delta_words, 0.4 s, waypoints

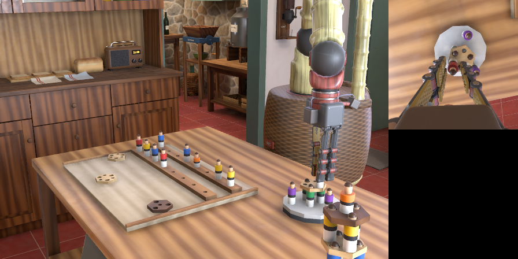R 306 421 1073, 0 100 0, -31 0 95, 28. Base. Camera 537, 0 28 96, 100 2 0

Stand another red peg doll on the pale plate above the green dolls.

R left 3 up 36 away 2 tipaway 0 B500500500
